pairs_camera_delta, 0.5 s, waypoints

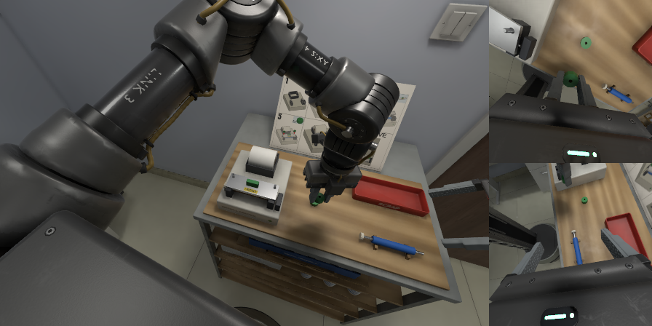R 413 110 441, -67 29 68, 33 -71 63, 110. L 195 89 550, -1 66 75, 100 0 1, 26. Base. Camera 607, 0 -66 -75

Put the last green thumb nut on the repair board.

R: position x=+0 y=+0 z=+0 | L: position x=+8 y=+63 z=+66 rotation rx=+0.2 ry=+11.6 rz=+12.9 grip=-12 | base forward=+0 left=+0 turn_left=+0.0
